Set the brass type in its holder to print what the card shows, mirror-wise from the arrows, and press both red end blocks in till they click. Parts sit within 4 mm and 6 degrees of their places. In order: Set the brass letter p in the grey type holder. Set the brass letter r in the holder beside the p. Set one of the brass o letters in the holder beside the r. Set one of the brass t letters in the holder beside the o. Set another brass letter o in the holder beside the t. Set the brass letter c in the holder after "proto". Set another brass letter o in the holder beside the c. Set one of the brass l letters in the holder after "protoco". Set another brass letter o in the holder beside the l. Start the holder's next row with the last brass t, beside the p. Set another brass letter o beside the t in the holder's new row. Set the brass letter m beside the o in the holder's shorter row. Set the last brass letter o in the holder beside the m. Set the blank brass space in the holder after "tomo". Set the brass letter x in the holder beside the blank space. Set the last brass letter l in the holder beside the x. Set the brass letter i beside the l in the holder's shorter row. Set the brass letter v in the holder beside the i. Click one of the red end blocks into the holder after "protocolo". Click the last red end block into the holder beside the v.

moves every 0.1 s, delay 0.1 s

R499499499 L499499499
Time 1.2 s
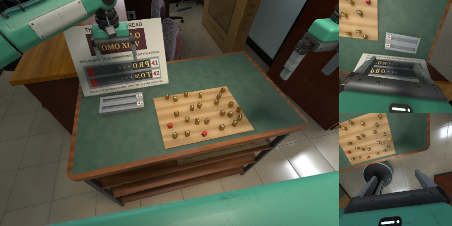C553 R587570333499600499599501516110e654538273 L453595383500600500401500484110e391551312 E491552

B500497495
B500490484
B500482468
B500473454
B500466443
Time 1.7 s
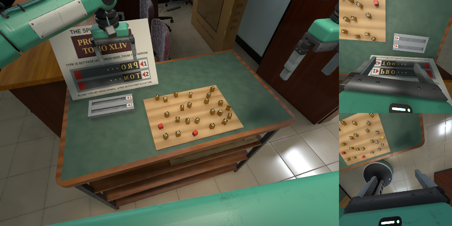C553 R588570333500600499599500516110e656538273 L453595383501600500401501484110e393551312 E491552

B499462436
B499461432
R499498497 B499461433
B499463437
B499469446
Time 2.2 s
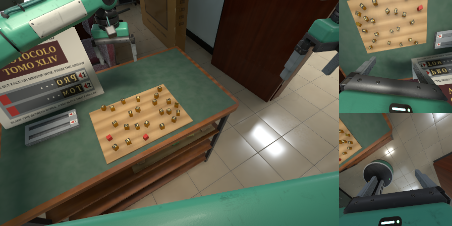C553 R587570333499600499599501516110e654538273 L452595382500600500401500484110e391551312 E490552

B500476458
B500485473
B500494489
hold
hold
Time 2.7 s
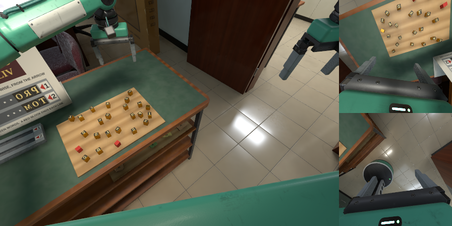C553 R586570333499600499599501516110e654537273 L452595383500600500401500484110e391551312 E490552

hold
hold
hold
hold
hold
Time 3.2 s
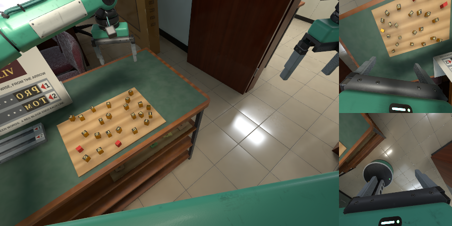C553 R587570333499600499599501516110e654538273 L452595383500600500401500484110e391551312 E490552

E509498
E532493
E565486
E593480
E606477
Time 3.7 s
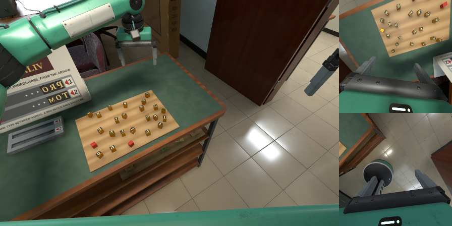C550 R608571310499600499600501493110e660539236 L488596389500600500400500506110e413552334 E504549

R499499499 L499499499 E599479
E572485
hold
hold
hold
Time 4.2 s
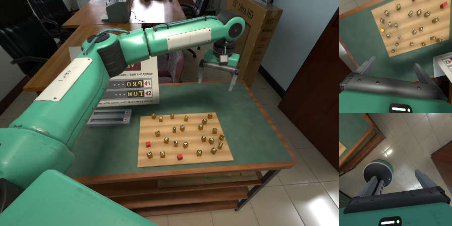C545 R630573265499600500591501458110e652541177 L546597381500600500409500542110e456554358 E525545

hold
hold
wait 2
L496497497500499500500
L492495492500498500500
L483490484500496500500
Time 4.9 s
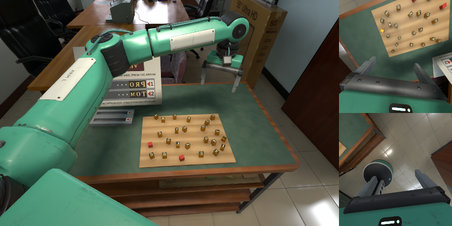C545 R630573264499600500590501457110e651541176 L546596380500600500409500541110e455554358 E525545

L475485477500494500500
L471482473500493500500
L471481471500493500500
L471482472499493500500e474491499
L473483474499493500500
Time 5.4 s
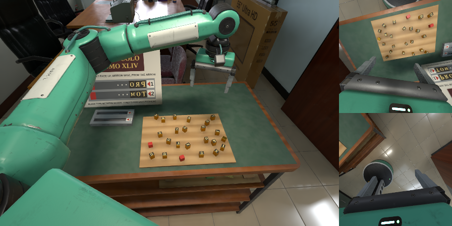C545 R630573264499600500590501457110e652541176 L532588366500600500404500529110e440551358 E525545

L481488482500495500500
L489494489
L495497495499499501500
hold
hold
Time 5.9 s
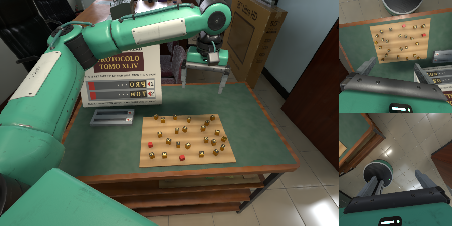C545 R630573264499600500590501457110e652541176 L526584360500600500403500524110e435549358 E525545

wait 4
L498499499
hold
hold
hold
L501504498500503499460
L503513496500507499460
L509530493500516500460
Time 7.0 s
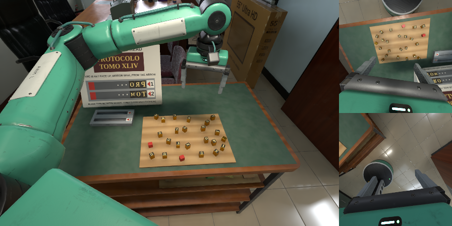C545 R630573264499600500590501457110e652541176 L527585360500600500403500526109e435550358 E525545

L515545490500525500460
L518554488500530500460e517526502
Re500498502 L519557488500531500479e518526501
L519558487500532500500e518528500
L518557487500532499500e521530498
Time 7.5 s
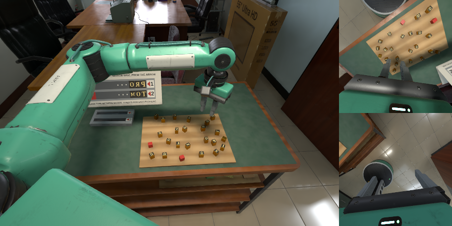C545 R630573264499600500590501457110e652541176 L535610355500600500425500567028e442562359 E525545

L518554487500530499500e520528497
L516549488500528499500e520524496
L511535492500519500500
L505518496500510500500
L501507498500504499500
